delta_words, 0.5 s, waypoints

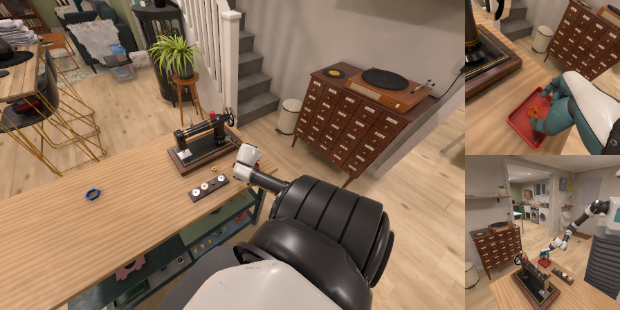R 65 676 554, -22 96 16, 59 0 81, 28, tips 15 17 124, 15 76 125, 7 43 73, -10 41 63, -22 40 57. Base. Head -49 49. Camera 732, 0 76 66, 100 0 0

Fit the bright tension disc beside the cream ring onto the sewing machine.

R left 4 up 6 near 4 tipaway 0 open 11t500488500i500512501m500500502r500499502l501499503 B500500500
